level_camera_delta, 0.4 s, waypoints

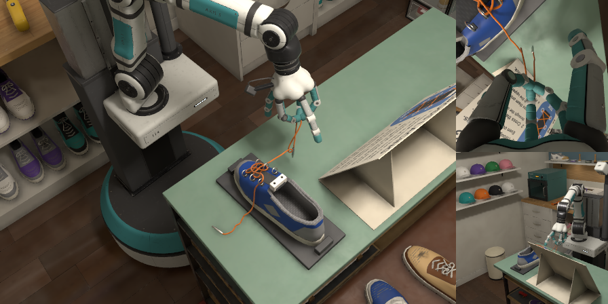R 99 960 775, 20 95 -22, 76 -1 65, 0, tips 0 -6 136, 89 -29 145, 5 4 137, -6 4 137, -89 -29 145. Base. Camera 1114, -7 81 58, 100 8 0

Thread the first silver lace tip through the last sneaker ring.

R502523504501487506501t500512489i500500500m491491490r508492492l500500500 B500500500
